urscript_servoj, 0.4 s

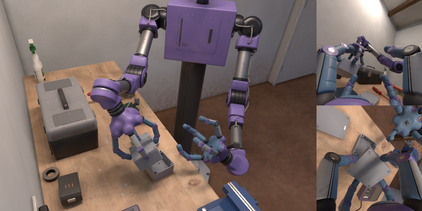R joints 55 1 62 93 -148 42, 739 -142 165, 2 49 -87, 86 44 26, 95, tips 0 -57 178, 57 0 178, 0 58 178, -57 0 178. L joints 25 0 58 -90 110 -160, 636 37 186, 7 -81 58, -48 49 73, 123, tips 0 72 179, 71 0 179, 0 -71 179, -71 0 179. Camera 1412 18 887, -79 -12 -60, -19 98 4
servoj([0.9604, 0.0249, 1.0737, 1.6163, -2.5749, 0.7298]) # right
rq_move(131) # right
set_thumb([0.000, -0.057, 0.178]) # right
set_index([0.057, 0.000, 0.178]) # right
set_middle([0.000, 0.058, 0.178]) # right
set_ring([-0.057, 0.000, 0.178]) # right
servoj([0.4392, -0.0082, 1.0037, -1.5699, 1.9193, -2.7951]) # left
rq_move(94) # left
set_thumb([0.000, 0.072, 0.179]) # left
set_index([0.071, 0.000, 0.179]) # left
set_middle([0.000, -0.071, 0.179]) # left
set_ring([-0.071, 0.000, 0.179]) # left

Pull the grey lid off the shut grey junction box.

servoj([0.8343, 0.0260, 1.2911, 2.0192, -2.6137, 0.9768]) # right
rq_move(151) # right
set_thumb([0.000, -0.048, 0.176]) # right
set_index([0.045, 0.000, 0.175]) # right
set_middle([0.000, 0.044, 0.175]) # right
set_ring([-0.044, 0.000, 0.176]) # right
servoj([0.4460, -0.0040, 0.9853, -1.5730, 1.9255, -2.8092]) # left
rq_move(93) # left
set_index([0.072, 0.000, 0.179]) # left
set_middle([0.000, -0.072, 0.179]) # left
set_ring([-0.072, 0.000, 0.179]) # left
